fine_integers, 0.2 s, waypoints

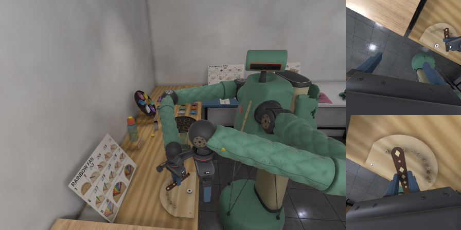R 635 341 117, -1 -1 -100, 57 -82 0, 24. L 556 617 381, 0 0 -100, 0 -100 0, 110. Base. Camera 668 1115 934, -5 -88 -47, -99 9 -7
63505,34142,11668,29957,9321,-175,2365,55617,61651,38139,-31411,1,30,11000,0,0,0

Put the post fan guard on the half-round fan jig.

64591,37615,10080,29527,10768,-36,2002,55604,61639,38143,-31410,0,7,11000,2,8,3
